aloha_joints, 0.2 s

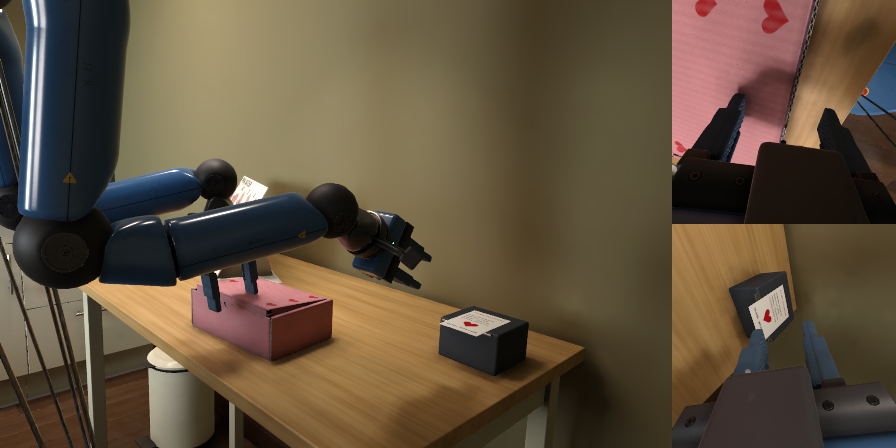R joints 23 -14 115 20 -44 -113, 518 -340 186, 86 -10 -50, 49 -6 87, 38. L joints -41 1 103 -7 -97 -51, 392 -23 96, 17 0 -99, -98 1 -17, 77. Torso joints 769. Base. Camera -188 -764 390, 75 64 -16, 65 -76 3
[-0.718, 0.026, 1.802, -0.116, -1.697, -0.883, 0.82, 0.394, -0.247, 2.012, 0.353, -0.763, -1.967, 0.40, 0.769, 0.000, 0.000, 0.000]

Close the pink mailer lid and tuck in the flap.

[-0.705, 0.034, 1.761, -0.091, -1.684, -0.887, 0.81, 0.457, -0.178, 1.826, 0.474, -0.680, -2.119, 0.40, 0.769, 0.000, 0.000, 0.000]
